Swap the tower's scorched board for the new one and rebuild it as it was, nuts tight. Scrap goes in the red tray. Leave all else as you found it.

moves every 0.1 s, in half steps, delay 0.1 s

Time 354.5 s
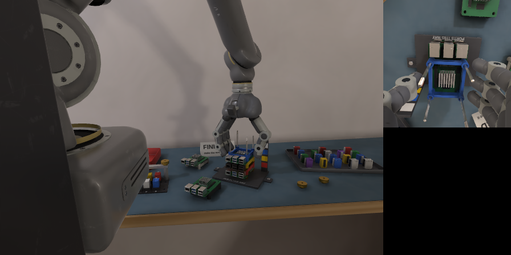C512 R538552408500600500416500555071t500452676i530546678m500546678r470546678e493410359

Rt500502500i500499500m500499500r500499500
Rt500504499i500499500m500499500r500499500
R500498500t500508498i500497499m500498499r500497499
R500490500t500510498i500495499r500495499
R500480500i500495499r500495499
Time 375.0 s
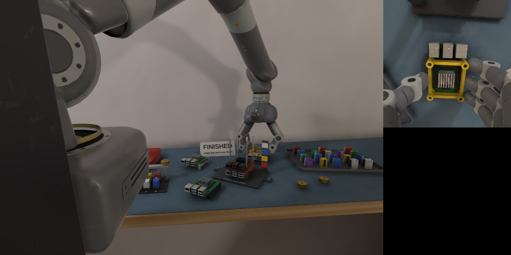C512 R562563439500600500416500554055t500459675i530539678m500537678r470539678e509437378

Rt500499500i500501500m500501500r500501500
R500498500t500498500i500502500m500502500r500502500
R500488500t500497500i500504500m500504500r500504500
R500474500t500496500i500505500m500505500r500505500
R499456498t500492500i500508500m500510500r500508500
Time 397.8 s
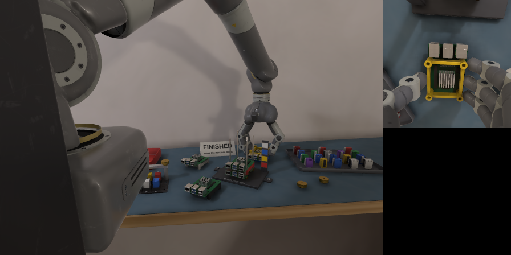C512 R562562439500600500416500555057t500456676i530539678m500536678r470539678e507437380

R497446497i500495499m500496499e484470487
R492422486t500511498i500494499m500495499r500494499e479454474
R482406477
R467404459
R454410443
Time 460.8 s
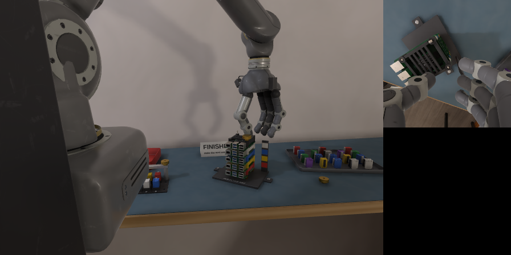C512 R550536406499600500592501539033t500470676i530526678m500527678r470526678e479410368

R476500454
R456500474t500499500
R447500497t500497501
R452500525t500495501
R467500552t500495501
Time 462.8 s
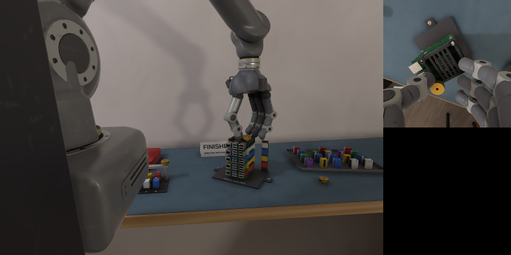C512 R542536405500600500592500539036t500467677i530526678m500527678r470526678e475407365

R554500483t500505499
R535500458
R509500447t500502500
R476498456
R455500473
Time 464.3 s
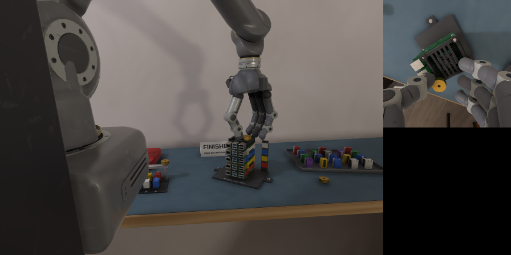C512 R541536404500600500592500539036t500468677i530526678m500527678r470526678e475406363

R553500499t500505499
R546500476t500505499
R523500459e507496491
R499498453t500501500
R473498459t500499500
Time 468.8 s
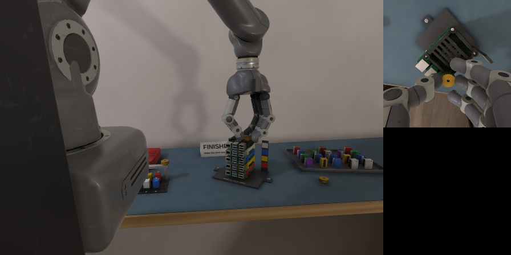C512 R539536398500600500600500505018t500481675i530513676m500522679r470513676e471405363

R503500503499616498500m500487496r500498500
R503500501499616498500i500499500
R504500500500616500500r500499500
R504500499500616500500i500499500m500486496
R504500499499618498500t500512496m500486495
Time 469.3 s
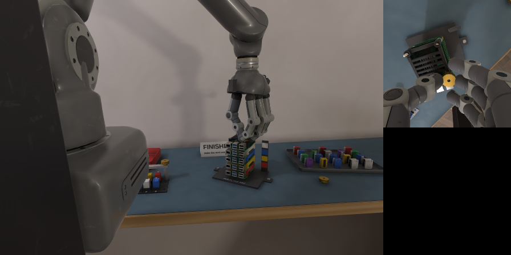C512 R539536399499600500549500413017t500482675i530510676m500522679r470510675e463410373

R502500499499618498500t500511496
R501500497500616500500
R501500497500616500500t500510496i500501500
R501500497500616500500t500509497m500487496r500501501
R499500496500616500500t500508497i500502501m500488496
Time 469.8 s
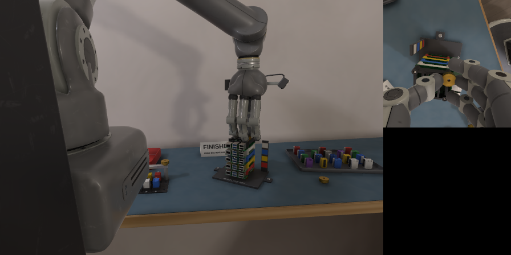C512 R539536399500600500443500418017t500482675i530510675m500522679r470510675e452422387

R499500496500618500500
R499500498500616500500t500508497r500501500
R497500499500584500500t500507497
R497500499498538501500t500506498i500501500m500490497r500501500
Rm500490497
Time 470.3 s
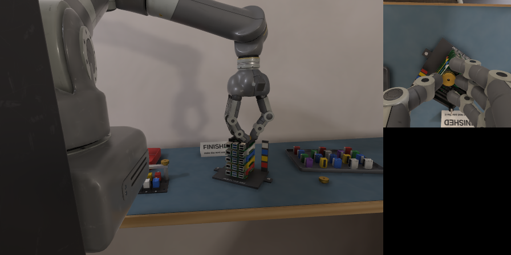C512 R540536399500600500400500505018t500481676i530512676m500522679r470512676e444439399

Rt500509497m500489496
Ri500499500
Rt500505499i500499500m500495499
R499498498t500499500i500500501m500501500
Rt500498500i500502500m500502500r500502500
Rt500497500i500504500m500503500r500503500
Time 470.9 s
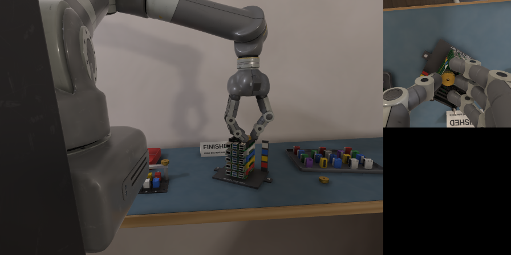C512 R539536399500600500400500509019t500479676i530512677m500522679r470512676e444440400

R500492500t500496500i500505500m500504500r500505500
R500478500t500491500i500512501m500508500r500512501
R506462500500482500500t500484499i500520501m500514499r500520501
R518450497500456500500t500485500i500520501r500520502
R543460494500428500500m500508499r500514501
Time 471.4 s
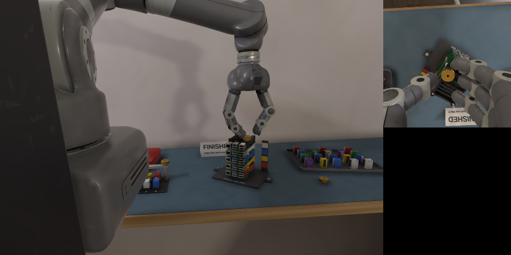C512 R540531399500600500400500504036t500471676i530523677m500530679r470523677e444436398

R568486493501406502500m500503500
R579508493501398502500r500503500
R578522491500394500500
R569530490501394497500
R564534492502394499500
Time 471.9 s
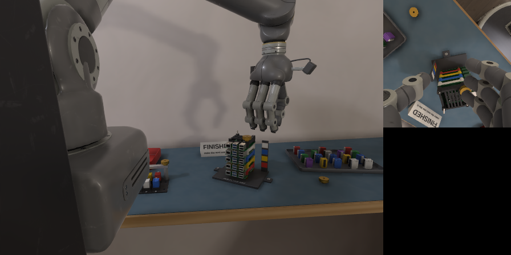C512 R557529396499600500433499426054t500461676i530537678m500538678r470537678e466424388

R562538493500394500500
R560540494502394499500
R558542495502394499500
R559544492502394499500
R559552492502394499500
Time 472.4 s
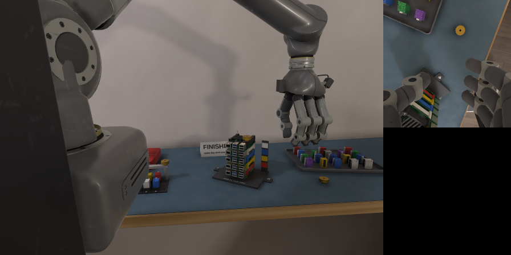C512 R574539395499600500528500404054t500460676i530537678m500538678r470537678e488424380

R558556495502394499500
R554556494502400499500
R549558494502410499500
R535552495500432500500
R518538497500458500500
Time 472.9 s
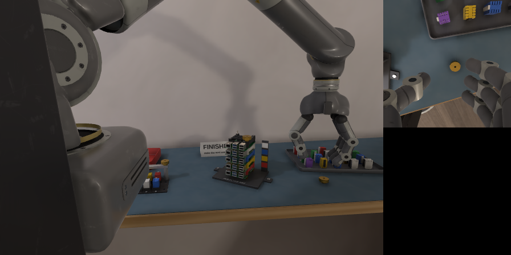C512 R590554393499600500595501470054t500460676i530537678m500538678r470537678e509432374

R504522499501478497500
R500508500
hold
hold
R497502499t500501500m500499500r500499500
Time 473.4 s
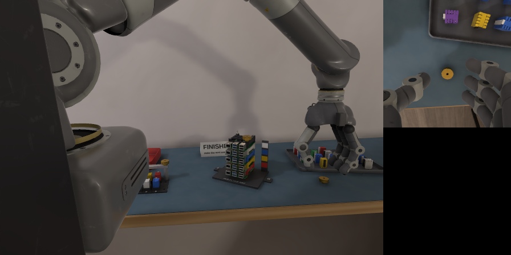C512 R593559393500600500600500490054t500460676i530537678m500538678r470537678e513435372

R499512496t500510500i500491500m500490500r500491500
R500522494t500513500i500488500m500487500r500488500
R501532491t500513500i500488500m500487500r500488500
R502534493t500513500i500488500m500487500r500488500
R499530496t500505499i500497500m500497499r500497500
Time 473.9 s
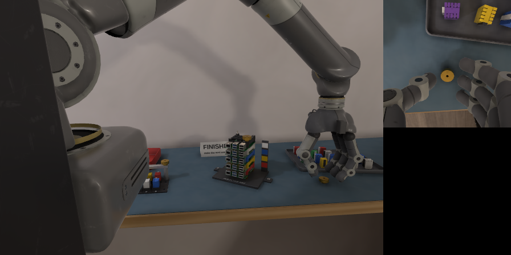C512 R593565391500600500599500490031t500472676i530526678m500526678r470526678e515437373

R497522499t500505499i500498500m500497499r500498500
R500510500t500504500i500497500m500496500r500497500
R500502500t500505500i500495500m500501500r500495500
Rt500499500m500501500
R500502500t500502499i500500499m500498499r500499500
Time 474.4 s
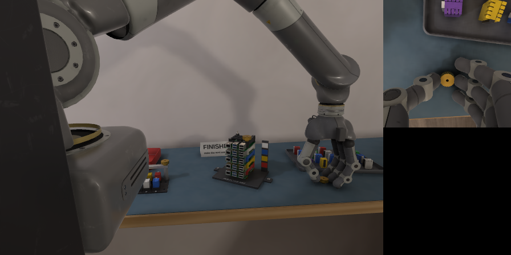C512 R593568391500600500599500490021t500478676i530520678m500522678r470520678e516439373

R500498500t500505498i500499499m500494499r500499499
R500490500t500510497i500497499m500492499r500497499
R500478500t500511496i500496499m500493498r500496498
R500472500m500492498
R500474500t500508497m500490497
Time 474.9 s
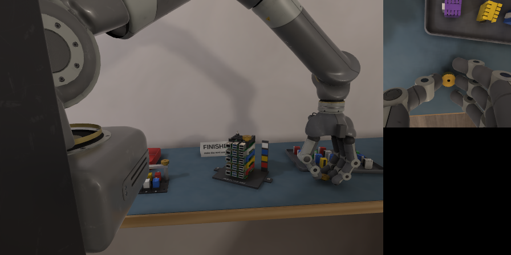C512 R593565391500600500599500490018t500481675i530516677m500523679r470516677e515438373

R500478500t500507498
Ri500499500m500488496r500499500
R500496500
hold
hold
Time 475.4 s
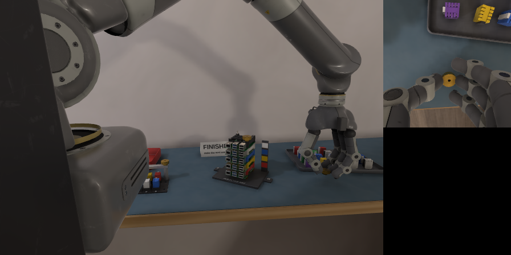C512 R593562391500600500599500490018t500482675i530515676m500523679r470515676e514435372

R498488501500488500500
R496474501500472500500
R486454508500448500500
R473440513500424500500
R460438520499406503500
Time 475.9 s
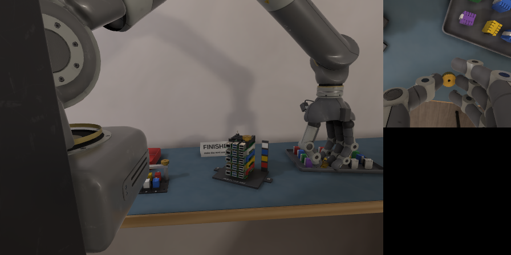C512 R591554392501600500598499520018t500482675i530515676m500523679r470514676e512431369

R453442523499396503500
R451450523500394500500
R447456525500394500500
R446462526499394503500
R446466527499392503500
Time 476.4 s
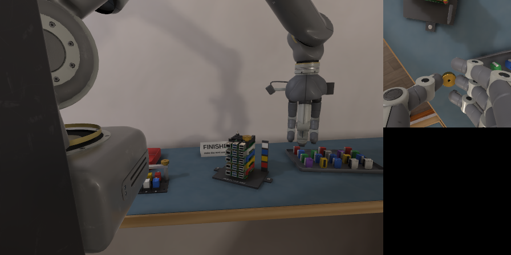C512 R577540398501600500536499593018t500482675i530515676m500523679r470514676e505418359

R446468527499392503500
R446470527500394500500
R444474528500394500500
R444476528499392503500
R441478530499392503500
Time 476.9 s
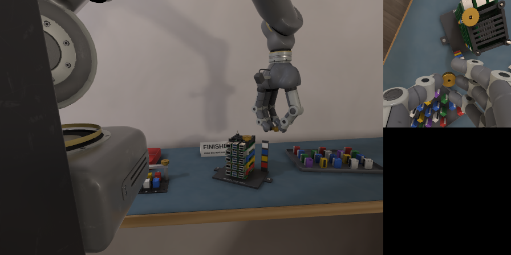C512 R562532406501600500438500578018t500482675i530515676m500523679r470514676e499410352

R439480530501394502500
R433484532501394502500
R431490533500394500500t500506498i500499500m500487496
R433502532500402500500
R441514530501414502500
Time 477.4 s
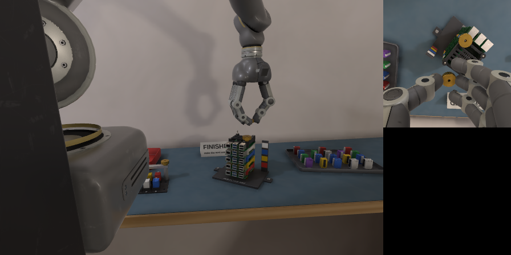C512 R544528415501600500401501488018t500481675i530514676m500523679r470514676e495406347

R462522519501438502500
R484524508500464500500
R494514502500484500500
hold
hold
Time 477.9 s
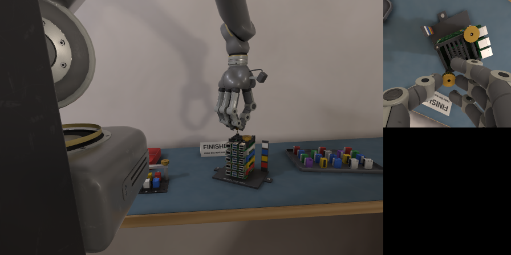C512 R537532419500600500414500448018t500481675i530514676m500522679r470514676e496407348

R500506500
R499512498
R499512498
R500510500
R500512500
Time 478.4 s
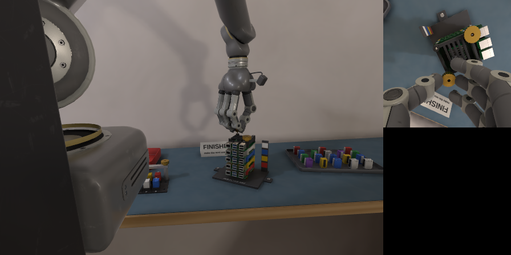C512 R537534419500600500414500449018t500481675i530514676m500522679r470514676e497407349

R500510500500508500500
R500506500500544500500
R501504497500584500500
R499504498500604500500
R499504498500608500500
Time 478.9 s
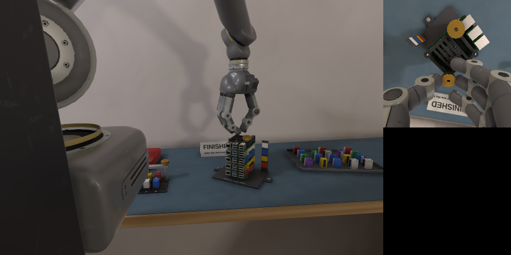C512 R537536418500600500401500489018t500481675i530514676m500522678r470514676e496408351

R499504498500606500500
R499502498499606498500
R499502498497586499500
R500504500500544500500
R500504500500514500500
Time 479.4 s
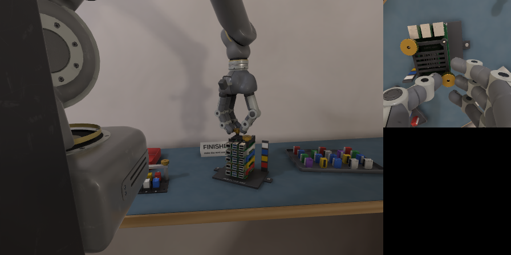C512 R537536418500600500429500570018t500480675i530514676m500521678r470514676e490407355

hold
hold
R494502507t500504499m500493498
R483502511t500501500m500499500
R464504506t500499500i500502500m500502500r500501500
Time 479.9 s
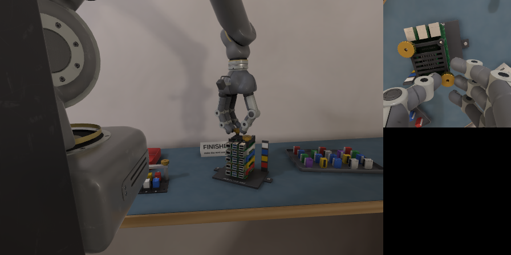C512 R536536418500600500431500572018t500478676i530514676m500520678r470514676e490407355

R447504501t500500499i500503500m500505500r500503500
R443502518t500501498i500505500m500506500r500505500
R454500542t500501498i500509501m500507500r500508501
R483500556t500500498i500509501m500503500r500508501
R511500551i500507501r500507501
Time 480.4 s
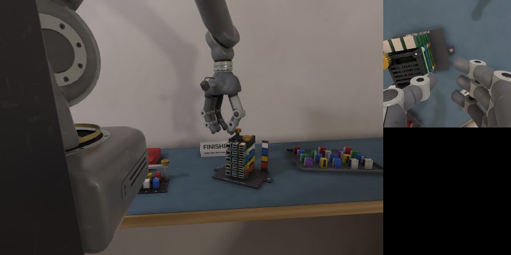C512 R525536423500600500431500572030t500473676i530520677m500526678r470520677e486406356

R536500531i500504501r500505501
R549500509t500499500
R548500481i500502501
R535500458t500498501
R507500446t500496501i500501500
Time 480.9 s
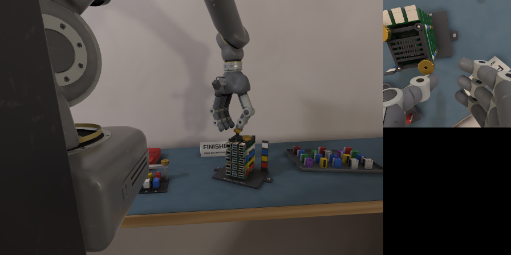C512 R536536427500600500431500572029t500474675i530526678m500527678r470526678e490410361

R478500449t500496502
R454500471t500498501
R444500498
R452500525t500502500
R467500547t500505499
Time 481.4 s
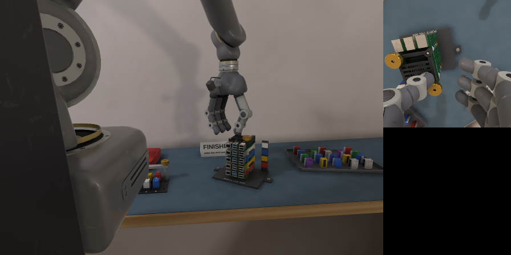C512 R528536419500600500431500572037t500466677i530526678m500527678r470526678e487405355

R496500555
R524502551t500506498
R548500524t500504499
R552500495
R539498468t500499500
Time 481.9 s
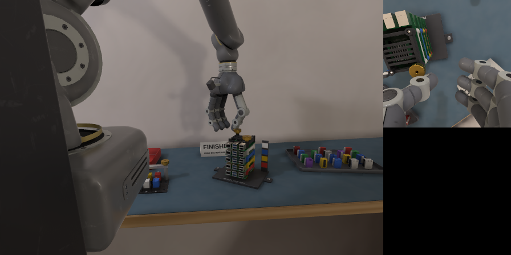C512 R532536429500600500431500572029t500474675i530526678m500527678r470526678e489410361

R522500451t500496501
R492500447t500495501
R463502454t500494501
R447500484
R445500513
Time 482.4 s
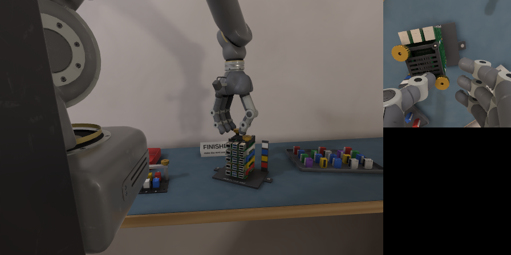C512 R533536418500600500431500572035t500468676i530526678m500527678r470526678e489406355

R459500538t500503500
R478500554t500505500
R511500556t500507499
R539500545
R551500510t500503499
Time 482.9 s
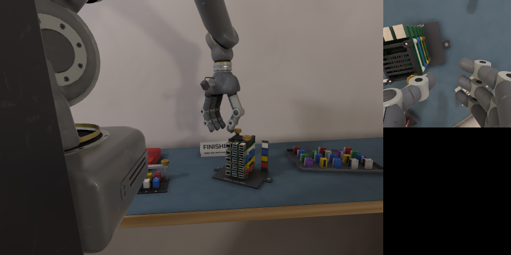C512 R528536428500600500431500573031t500472676i530526678m500527678r470526678e487408359

R548498481t500501500
R531500458t500498501
R509502447t500495501
R478502449t500494502
R450502466t500496501
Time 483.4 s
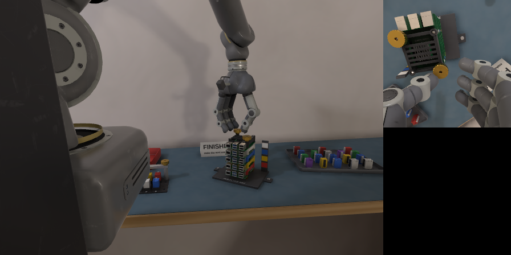C512 R537536421500600500431500572031t500472676i530526678m500527678r470526678e491408358

R444500498
R448500527
R469500547
R493500559t500506499
R525500548t500506499
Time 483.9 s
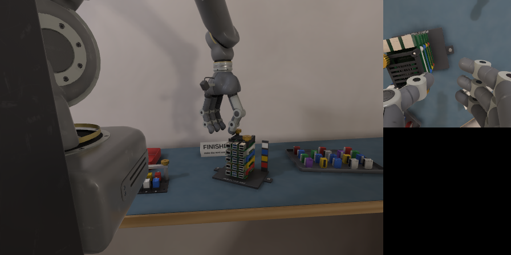C512 R525536424500600499432500573036t500467677i530526678m500527678r470526678e486406357

R550500528t500504499
R549500494
R542500469
R517500455t500498500
R497500448t500495501
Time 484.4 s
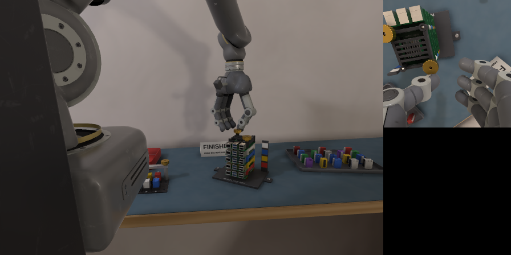C512 R536536426500600500431500572027t500476675i530526678m500527678r470526678e491410360

R485502461t500495501
hold
hold
hold
R476500494
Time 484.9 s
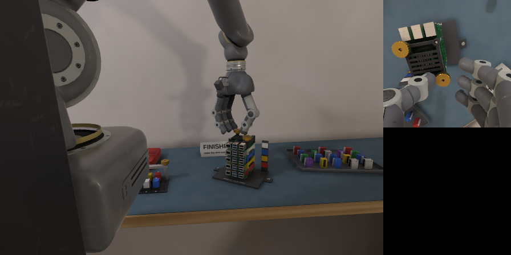C512 R535536419500600500431500572034t500470676i530526678m500527678r470526678e490407356

R457500493t500501500
R451498511t500502500
R457500532t500504500
R478500549t500506499
R506500554t500506499
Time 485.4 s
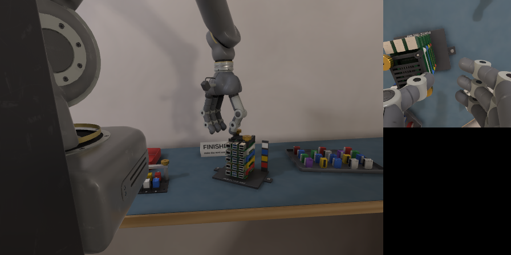C512 R525536422500600500431500572035t500468677i530526678m500527678r470526678e486406356

R532500539t500504499
R547500516t500501500
R548498490t500499500
R537500468
R518502452
